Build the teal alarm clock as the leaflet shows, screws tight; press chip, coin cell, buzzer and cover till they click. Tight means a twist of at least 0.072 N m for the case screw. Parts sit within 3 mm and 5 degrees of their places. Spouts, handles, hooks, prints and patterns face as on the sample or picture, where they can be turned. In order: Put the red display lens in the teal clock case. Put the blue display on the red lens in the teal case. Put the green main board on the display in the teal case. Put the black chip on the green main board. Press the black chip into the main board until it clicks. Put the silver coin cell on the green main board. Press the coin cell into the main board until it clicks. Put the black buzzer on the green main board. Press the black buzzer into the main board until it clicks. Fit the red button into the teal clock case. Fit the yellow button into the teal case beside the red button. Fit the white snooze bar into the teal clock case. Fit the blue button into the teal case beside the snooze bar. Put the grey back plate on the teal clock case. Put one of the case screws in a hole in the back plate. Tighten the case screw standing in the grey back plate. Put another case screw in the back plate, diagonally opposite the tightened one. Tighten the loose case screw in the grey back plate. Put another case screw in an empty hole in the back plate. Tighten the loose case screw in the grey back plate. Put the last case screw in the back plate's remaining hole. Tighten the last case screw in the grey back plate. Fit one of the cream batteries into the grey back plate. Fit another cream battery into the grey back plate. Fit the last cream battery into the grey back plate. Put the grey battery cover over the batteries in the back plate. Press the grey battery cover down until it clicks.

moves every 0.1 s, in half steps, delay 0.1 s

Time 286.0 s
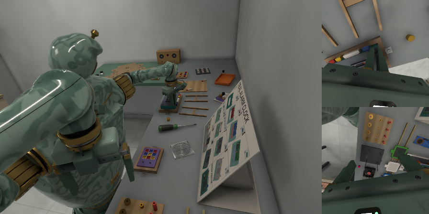C531 R459583314500600500598500521110e416542257 L502639485501600499418500442008e436601510

hold
hold
L496498502502498501510
L497498505502492501506
L497500505500454500500e499488502
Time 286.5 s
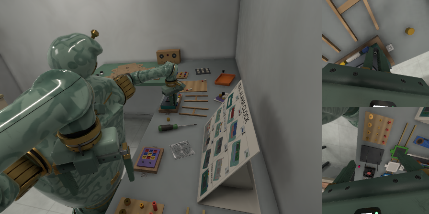C531 R459583314500600500598500521110e416542257 L502639485500600500413500450017e436602509

L499500502500416500500
L498500499501400498500e495466508
L498500499501396498500
L500500500499398497500e497468505
L500500500499398497500e498472503
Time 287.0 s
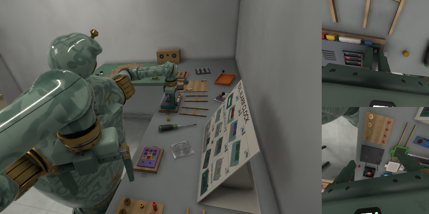C531 R459583314500600500598500521110e416542257 L501639486500600500468500405014e435595511

L500500500501396498500e497472505
L500500500501396498500
L502500501501398498500e498474503
L501500503501396498500
L500500500499396497500e499472502
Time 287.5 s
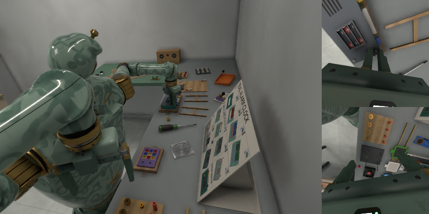C531 R459583314500600500598500521110e416542257 L502639486500600500562500421014e435587512

L500500500499398497500
L499500502501398498500e502472501
L499500502501396498500
L500500500501396498500e502474501
L500500500499398497500
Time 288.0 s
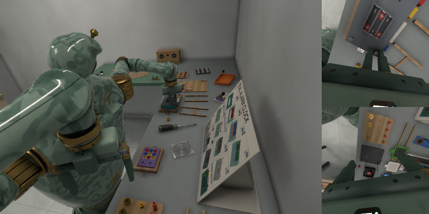C531 R459583314500600500598500521110e416542257 L502639486500600500598500519014e435578512

L500500500499398497500e504474498
L500500500500398500500
L500500500498398499500e504476498
L500500500499396497500
L500500500501396498500e507476497
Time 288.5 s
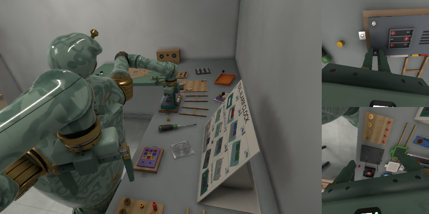C531 R459583314500600500598500521110e416542257 L502639486500600500539500592014e436571512

L498500499501396498500
L500500500499396497500e505476496
L499500502499396497500
L499502502501398498500e508476495
L500500500500404500500
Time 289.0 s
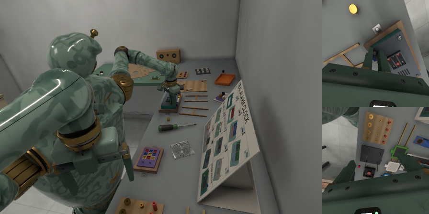C531 R459583314500600500598500521110e416542257 L501639486500600500443500583014e438563511

L502500501500440500500
hold
hold
L499500502501500498486
hold
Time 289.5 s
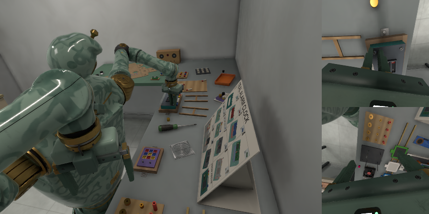C531 R459583314500600500598500521110e416542257 L502639486499600500418499557012e439559510

hold
hold
L499500502500508500500
L499500502499546502500e495518504
L499500502499584502500
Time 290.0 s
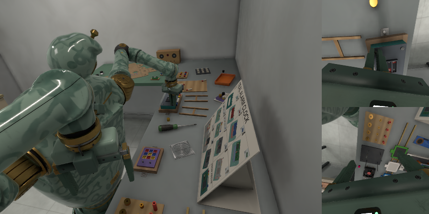C531 R459583314500600500598500521110e416542257 L502639486500600500419500559008e439559510

L499500502499600502500e491528506
L499500502502604501500
L499500502502606501500e494530506
L499500502501604503500
L499500502501604503500e495528504
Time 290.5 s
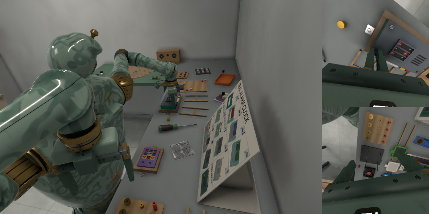C531 R459583314500600500598500521110e416542257 L502639486500600500506500600008e436567511

L499500502501606503500
L500500500501604503500e498528503
L500500500502606501500
L498500499500604500500e494530501
L497500501501604503500
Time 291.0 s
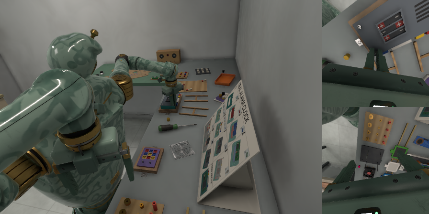C531 R459583314500600500598500521110e416542257 L502639486500600500588500548008e435574512

L499500502502604501500e497530501
L499500502502604501500
L499500502502604501500e498532499
L497500501501606503500
L497500501501606503500e498530499
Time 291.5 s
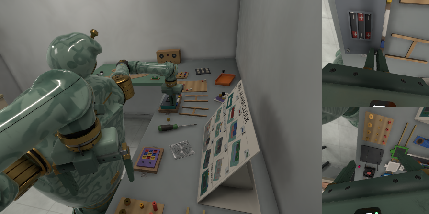C531 R459583314500600500598500521110e416542257 L502639486500600500588499452008e435583512

L497500501501604503500e498532499
L497500501501604503500e498530499
L497500501501602503500e502532497
L497500501501604503500
L496500502499606502500e502534494
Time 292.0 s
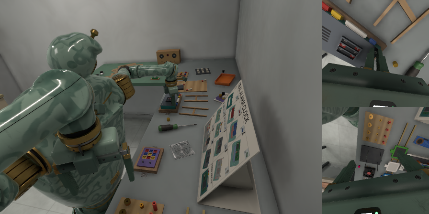C531 R459583314500600500598500521110e416542257 L502639485500600500507500400008e435591512

L496500502501606503500
L496500502501604503500e507532493
L496500502501604503500
L496500502501596503500e502530494
L496500502502560501500
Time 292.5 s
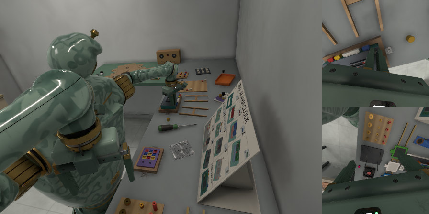C531 R459583314500600500598500521110e416542257 L502639485500600499420500440008e436600510

L496500502502520501500
hold
hold
L496500502502500501510
L496500502502500501506
hold
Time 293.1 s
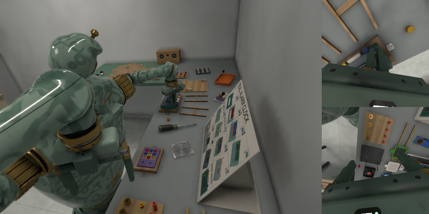C531 R459583314500600500598500521110e416542257 L502639485500600500410500456008e436603509

L500500500499498502500
L500500500500474500500
L500500500501432498500e497480505
L500500500501406498500
L500500500499398497500e495470508
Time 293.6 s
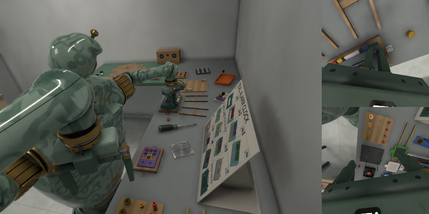C531 R459583314500600500598500521110e416542257 L502639486500600500424500435014e436600510

L500500500499396497500
L500500500499394497500e498472503
L500500500501396498500
L500500500501396498500e500470504
L500500500499394497500
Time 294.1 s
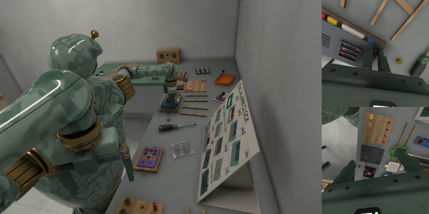C531 R459583314500600500598500521110e417543257 L502639485500600500512500401014e435591512

L501502503499394497500e498468503
L501500503501394498500e502476501
L502500501501396498500
L500502500501396498500e502470501
L499502502501398498500
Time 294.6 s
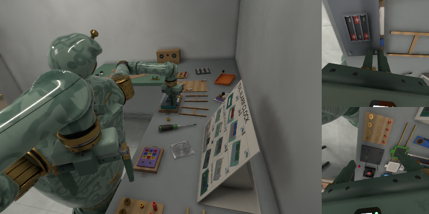C531 R459583314500600500598500521110e416543257 L502639485500600500591500458014e435583512

L499502502499396497500e503472499
L501502503499396497500e504478498
L500502500501394498500
L501502498500396500500e507474500
L501502498499396497500
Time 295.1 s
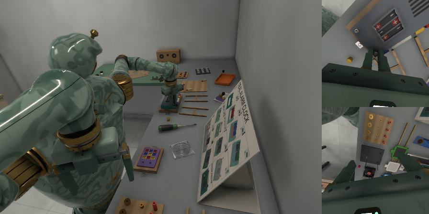C531 R459583314500600500598500521110e417542257 L502639486500600500589500545014e435574512

L500502500499396497500e504476498
L502502501499396497500
L502502501501396498500e507476497
L499502502501394498500
L502502501499396497500e505476496
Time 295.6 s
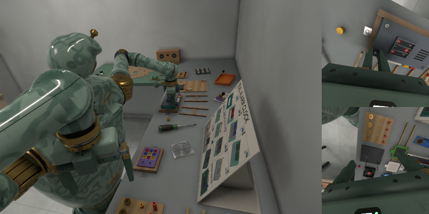C531 R459583314500600500598500521110e416542257 L502639485500600500501500600014e437567511

L502502504499396497500
L501502503501396498500e508476495
L501502503501420498486
L502502501500460500500
hold
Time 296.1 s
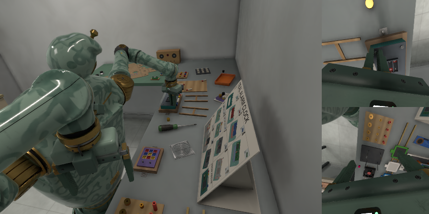C531 R459583314500600500598500521110e416542257 L502639485500600500421500561008e438560510

hold
L499502502500510500500
L499502502500546500500e495516504
L499502502500586500500
L499502502502604501500e491530506
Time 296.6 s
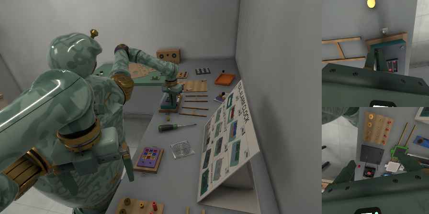C531 R459583314500600500598500521110e416542257 L502639485500600500427500568008e438561510

L499502502501608503500
L499502502501606503500e495528504
L499502502502606501500
L500502500502608501500e495532504
L500502500501608503500
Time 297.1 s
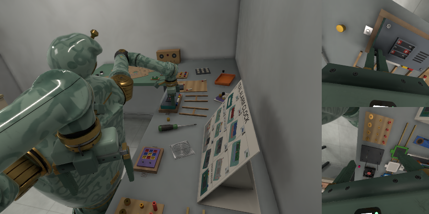C531 R459583314500600500598500521110e416542257 L502639486500600500516500599008e436568512

L500502500501608503500e498530503
L500502500501608503500
L500502500501608503500e495532504
L498502499502608501500
L498502499502608501500e497532501
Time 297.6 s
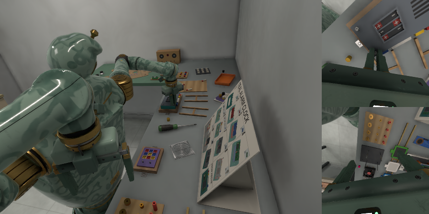C531 R459583314500600500598500521110e416542257 L502639486500600500587500549008e435576512

L498502499501608503500
L498502499501610503500e500530500
L498502499499608502500e497538498
L498502499499608502500
L497502501501608503500e498530499
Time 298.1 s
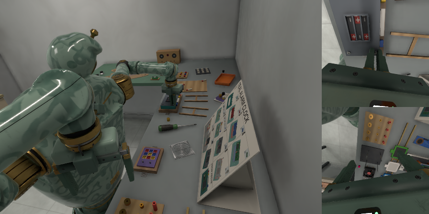C531 R459583314500600500598500521110e416542257 L502639486500600500583499444008e435584512

L497502501501606503500e498534499
L497502501501608503500e499536497
L497502501501608503500
L496502502501606503500e500532496
L496502502501608503500
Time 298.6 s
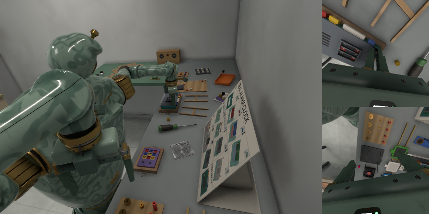C531 R459583314500600500598500521110e416542257 L502639485500600499498499400008e435592511

L496502502501608503500e504534493
L496502502501606503500e503538492
L496502502501600503500
L496502502502564501500e502524494
L496502502502524501500
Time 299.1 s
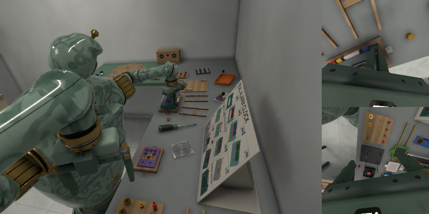C531 R459583314500600500598500521110e416542257 L502639485500600499421499439008e436601510

hold
hold
L498502503502502501510
L498502503502502501506
hold
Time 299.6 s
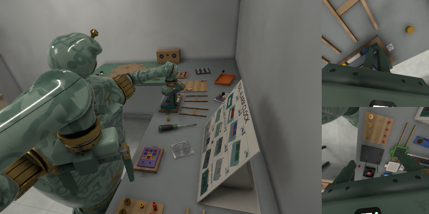C531 R459583314500600500598500521110e416542257 L502639485500600500411500455018e436602509

hold
L499502502500476500500
L499502502500432500500e496476507
L499502502501402498500e496470507
L500502500501394498500
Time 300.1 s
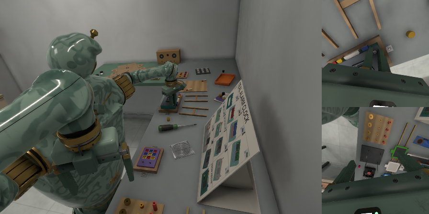C531 R458583314500600500598500521110e416542257 L502639486500600499425499434014e436600510

L502502501501392498500e498468506
L502502501501390498500
L502502501502390497500e498472503
L502502501502390497500
L502502501499390497500e498470503
